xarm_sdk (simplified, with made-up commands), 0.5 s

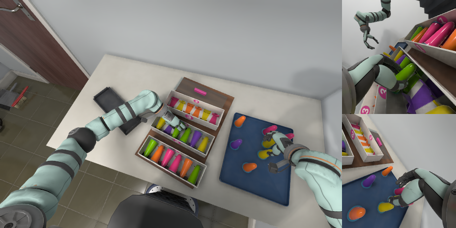R 468 -300 171, 0 0 -100, 98 21 0, 37, tips 12 14 104, 18 64 105, 3 65 106. L 474 52 55, -5 -28 -96, 23 93 -28, 24, tips 13 -22 104, 18 -57 105, 3 -59 105. Base. Camera 237 -29 760, 39 17 -91, 31 -95 -5
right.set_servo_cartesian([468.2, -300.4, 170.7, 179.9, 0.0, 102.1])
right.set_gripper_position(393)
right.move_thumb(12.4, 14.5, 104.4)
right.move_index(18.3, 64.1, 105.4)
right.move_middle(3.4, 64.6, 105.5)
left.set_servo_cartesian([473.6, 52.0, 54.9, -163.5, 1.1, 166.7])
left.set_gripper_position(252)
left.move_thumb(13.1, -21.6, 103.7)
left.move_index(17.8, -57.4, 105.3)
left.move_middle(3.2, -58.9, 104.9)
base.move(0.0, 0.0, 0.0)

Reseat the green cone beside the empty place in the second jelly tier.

right.set_servo_cartesian([467.0, -293.1, 176.7, 178.0, -0.9, 103.6])
right.set_gripper_position(398)
right.move_thumb(12.6, 13.4, 104.5)
left.set_servo_cartesian([474.6, 50.4, 101.3, -163.4, 0.1, 167.7])
left.set_gripper_position(98)
left.move_thumb(13.8, -31.3, 101.2)
left.move_index(17.4, -51.7, 103.3)
left.move_middle(3.3, -55.5, 103.8)
base.move(0.1, -0.1, 0.0)
